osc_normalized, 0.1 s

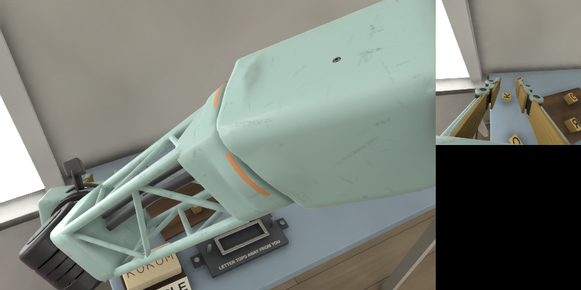R 866 644 82, 76 -20 -62, -25 -97 0, 42. Camera 336 671 717, 60 -32 -73, -45 -89 3

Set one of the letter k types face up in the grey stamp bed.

[0.005, -0.006, -0.051, 0.000, 0.000, 0.000, 0.52]
